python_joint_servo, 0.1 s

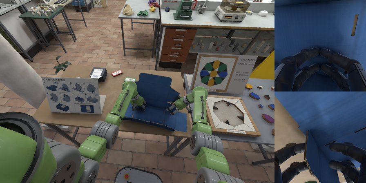R joints 5 19 28 40 65 -109 -125, 590 -117 36, 2 50 -87, -90 39 20, 32, tips 18 -25 131, 18 23 131, -18 24 131, -18 -24 131. L joints -4 2 48 39 50 -102 -57, 554 87 19, 6 -31 -95, 4 95 -31, 0, tips 18 7 145, 18 -9 147, -18 -9 147, -18 10 146. Torso joints 760. Base. Camera 102 16 801, 60 14 -78, 22 -97 0
right.servo_j([0.087, 0.335, 0.496, 0.702, 1.132, -1.897, -2.176])
right.gripper.move(0.032)
right.move_thumb(0.018, -0.025, 0.131)
right.move_index(0.018, 0.023, 0.131)
right.move_middle(-0.018, 0.024, 0.131)
right.move_ring(-0.018, -0.024, 0.131)
left.servo_j([-0.068, 0.032, 0.842, 0.679, 0.868, -1.780, -0.995])
left.gripper.move(0.000)
left.move_thumb(0.018, 0.007, 0.145)
left.move_index(0.018, -0.009, 0.147)
left.move_middle(-0.018, -0.009, 0.147)
left.move_ring(-0.018, 0.010, 0.146)
torso.move(0.760)
base.move(0.000, 0.000, 0.000)

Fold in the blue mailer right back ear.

right.servo_j([0.073, 0.295, 0.553, 0.702, 1.119, -1.915, -1.983])
right.gripper.move(0.016)
right.move_thumb(0.018, -0.018, 0.127)
right.move_index(0.018, 0.009, 0.124)
right.move_middle(-0.018, 0.010, 0.124)
right.move_ring(-0.018, -0.011, 0.124)
left.servo_j([-0.068, 0.028, 0.815, 0.683, 0.848, -1.741, -1.020])
left.gripper.move(0.028)
left.move_thumb(0.017, 0.036, 0.153)
left.move_ring(-0.018, 0.010, 0.147)
